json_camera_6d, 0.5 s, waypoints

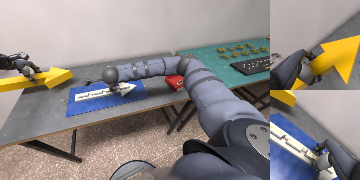R -141 -8 616, -1 63 78, -29 -75 60, 13, tips 16 35 123, 23 63 125, 7 63 124, -10 43 56, -22 42 51. L -563 -72 589, 0 66 75, 27 72 -64, 49, tips 15 -13 125, 24 -78 125, 6 -78 126, -10 -43 56, -22 -42 51. Camera 493, 0 -66 -75
{"right": {"position": [-0.141, -0.008, 0.616], "rotation": [-0.957, 0.220, -0.191, -0.291, -0.746, 0.599], "gripper": 0.013, "thumb": [0.016, 0.035, 0.123], "index": [0.023, 0.063, 0.125], "middle": [0.007, 0.063, 0.124], "ring": [-0.010, 0.043, 0.056], "little": [-0.022, 0.042, 0.051]}, "left": {"position": [-0.563, -0.072, 0.589], "rotation": [0.963, -0.200, 0.180, 0.269, 0.720, -0.639], "gripper": 0.049, "thumb": [0.015, -0.013, 0.125], "index": [0.024, -0.078, 0.125], "middle": [0.006, -0.078, 0.126], "ring": [-0.010, -0.043, 0.056], "little": [-0.022, -0.042, 0.051]}}

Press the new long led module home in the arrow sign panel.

{"right": {"position": [-0.140, -0.008, 0.617], "rotation": [-0.957, 0.220, -0.190, -0.291, -0.745, 0.600], "gripper": 0.025, "thumb": [0.016, 0.027, 0.124], "index": [0.024, 0.070, 0.125], "middle": [0.007, 0.069, 0.125], "ring": [-0.010, 0.043, 0.057], "little": [-0.021, 0.041, 0.052]}, "left": {"position": [-0.563, -0.072, 0.588], "rotation": [0.963, -0.200, 0.180, 0.269, 0.720, -0.639], "gripper": 0.035, "thumb": [0.019, -0.057, 0.111], "index": [0.021, -0.055, 0.120], "middle": [0.005, -0.057, 0.119], "ring": [-0.011, -0.043, 0.056], "little": [-0.021, -0.041, 0.051]}}
